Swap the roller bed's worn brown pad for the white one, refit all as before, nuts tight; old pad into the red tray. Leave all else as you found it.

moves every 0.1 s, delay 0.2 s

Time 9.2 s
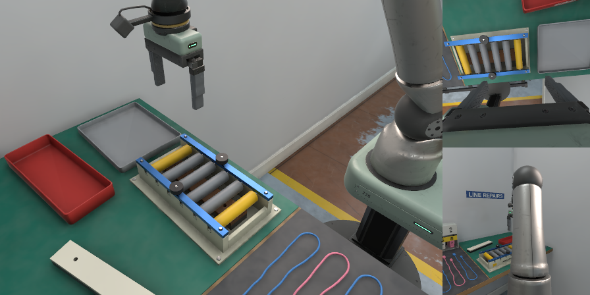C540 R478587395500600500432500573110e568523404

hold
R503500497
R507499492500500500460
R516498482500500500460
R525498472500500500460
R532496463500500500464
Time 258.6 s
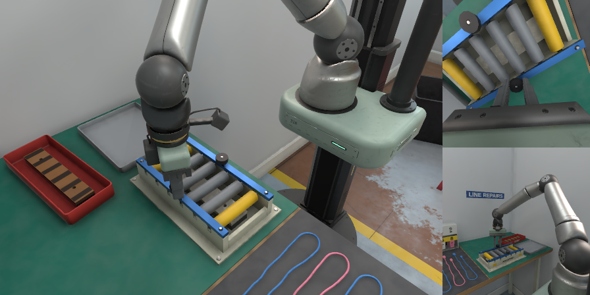C540 R478621364500600500505500400024e507513434

R500500500500558500500
R500500500500558500500
R500500500500558500500
R500500500500558501500
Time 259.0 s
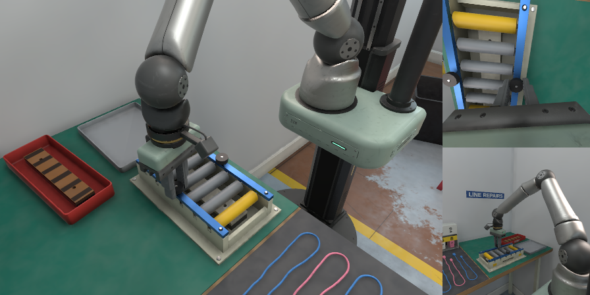C540 R478621363500600500425500434024e513510428

R501500500500558501500
R501500500500558501500
R501500501500558501500
R501500501500558500500
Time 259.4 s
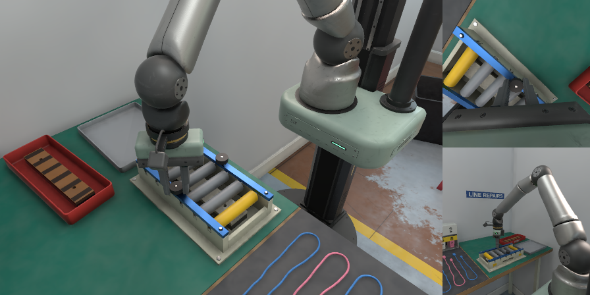C540 R478621363500600500402500518024e520507422

R501500500500558500500
R501500500501558500500e510499490
R501500500501558500500
R501500500500558500500
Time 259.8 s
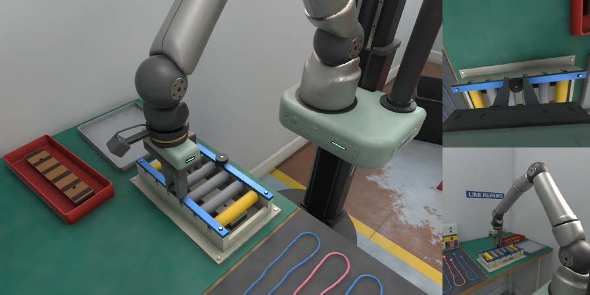C540 R477621363500600500463500593024e525506417

R501500500500558500500
R501500500500558500500
R501500500500558500500
R501500500500558500500
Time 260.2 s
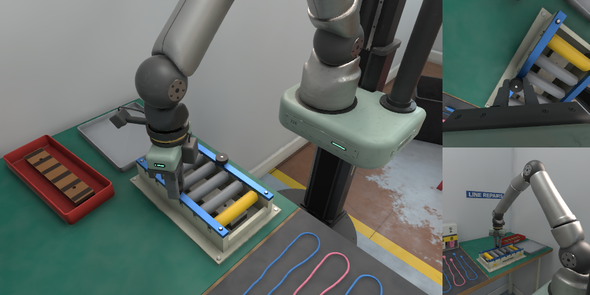C540 R477621364500600500540500592024e530506412

R501500500500557500500
R501500500500558500500
R501500500500558500500
R501500500500556500500
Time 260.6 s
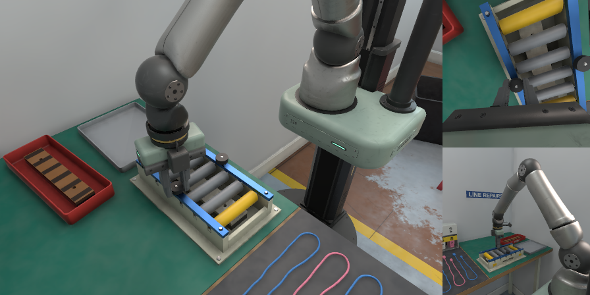C540 R478621364500600500596500527024e535507406

R501500500500546500500
R501500500500535500500
R501500500500531500500e504502495
R501500500500531500500e507503491
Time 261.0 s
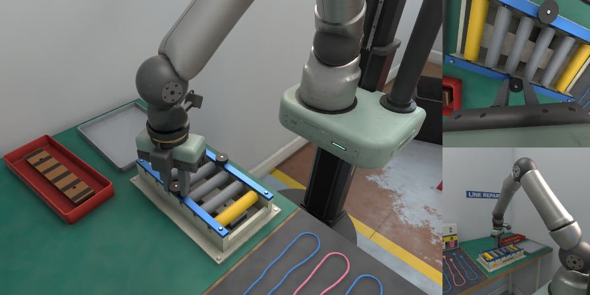C540 R478621364500600500588500453024e540508401

R501500500500531500500e515507482
R500500500501532500500e520511476
R500501501501532500500e526518467
R500501500500530500500e535529456
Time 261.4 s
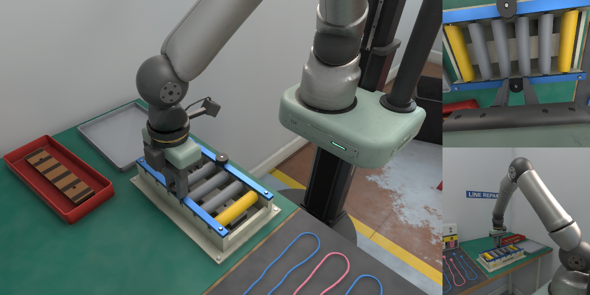C540 R478621364500600500559500419024e545510395

R500500500500519500500e526525467
hold
hold
hold
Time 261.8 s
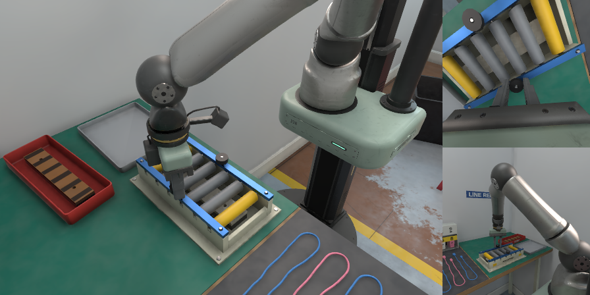C540 R478621364500600500530499405026e555518383

R500501500501502501510
R500501500501501501508
hold
R499500500
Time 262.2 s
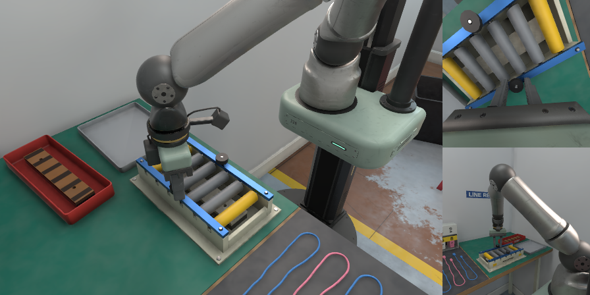C540 R478621363499600500529500404035e555519382

R500495500
R500488500e504497501
R501478501500498500540e511497500
R503467503500494499540e518498499
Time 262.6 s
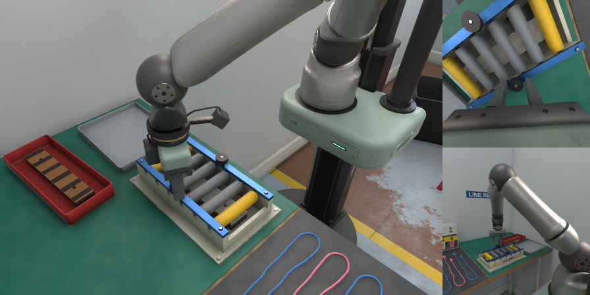C540 R478618364499600500529501404034e556518383

R507458506500488499535e520492506
R510455510500481500500e518480519
R512456512500478500500
R512457512500479500500
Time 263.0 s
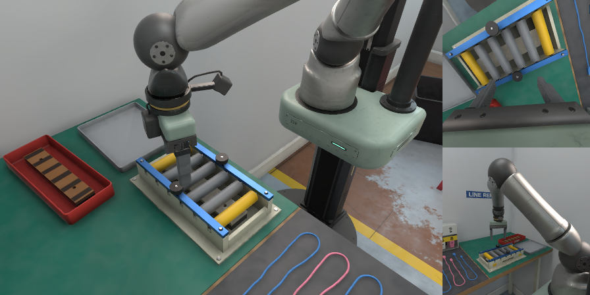C540 R481599367499600500550500413080e564513386

R509463509500483500500
R506473506501488499500
R503485503501494499500
R501495501500498500500
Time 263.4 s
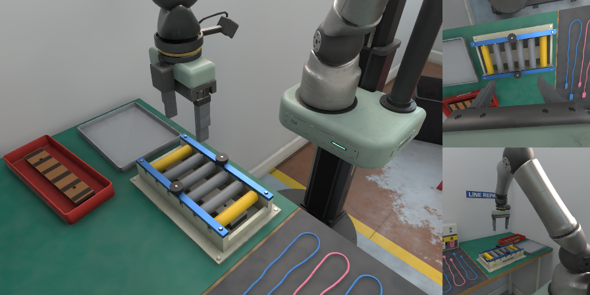C540 R485585370500600500568500426080e568504398

R500499500
hold
hold
hold
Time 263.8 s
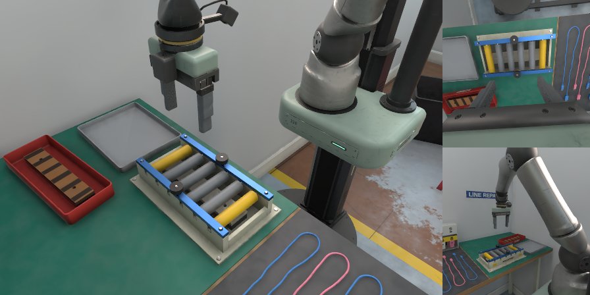C540 R485583370500600500569500428080e568503399

hold
hold
hold
hold
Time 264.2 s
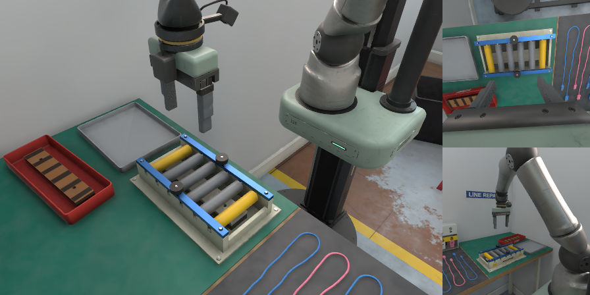C540 R485583370500600500569500427080e568503399

hold
hold
hold
hold
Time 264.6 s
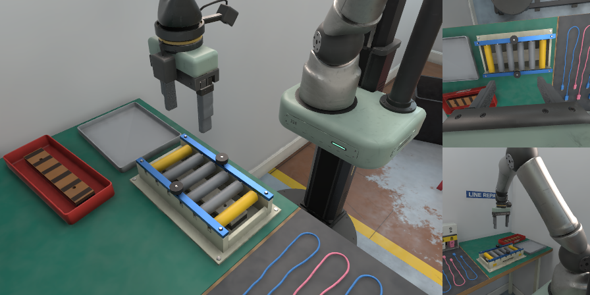C540 R485583370500600500569500427080e568503399

done
